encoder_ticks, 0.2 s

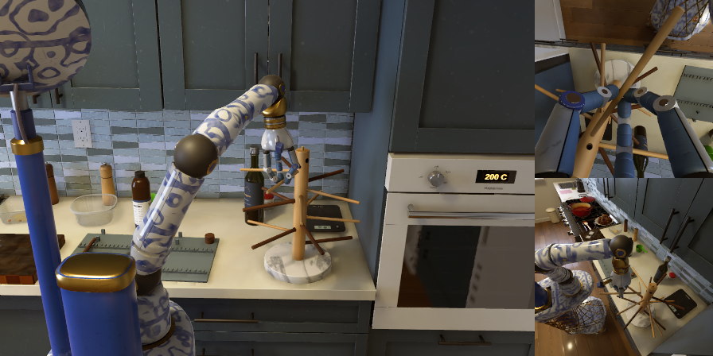R joints -82 -25 -102 73 -33 101 -95, 330 -333 363, -6 -13 -99, 38 91 -14, 6, tips 0 -16 146, 5 5 146, -8 5 145. Torso joints 575. Base. Camera -969 -372 906, 92 5 -38, 6 -100 1
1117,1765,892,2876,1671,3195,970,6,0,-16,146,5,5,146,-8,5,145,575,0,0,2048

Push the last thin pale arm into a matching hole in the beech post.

1035,1736,863,2815,1639,3230,989,0,0,-10,144,0,0,143,-4,2,142,576,0,0,2048
